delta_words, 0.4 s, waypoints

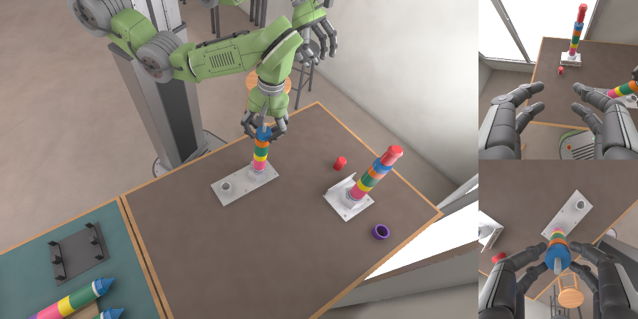R 73 520 438, -1 100 0, -96 -1 29, 34, tips 18 -25 147, 18 25 147, -18 25 147, -18 -25 147. L 240 438 652, 40 74 -53, -80 0 -60, 44, tips 18 30 147, 18 -30 146, -18 -30 146, -18 30 147. Camera 747, 1 83 55, 100 -1 0

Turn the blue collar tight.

R right 0 ccw 32 close 10t500505500i500495500m500495500r500506500 L right 0 open 1t500500500i500500500m500500500r500500500
